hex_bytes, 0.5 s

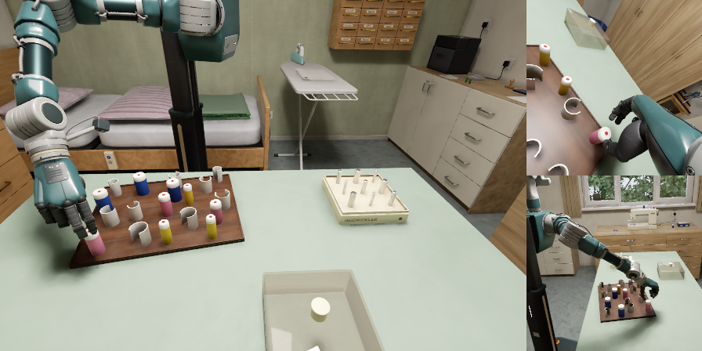R -360 391 414, 1 100 -1, 57 -1 -82, 36, tips 15 21 124, 23 72 125, 6 72 125, -10 40 66, -21 39 60. Base. Camera 487, 1 54 84, 100 -3 0

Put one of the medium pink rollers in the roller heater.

7EF7F395B8077FD8079F3800800800800800800800800800800800800800800800800800800
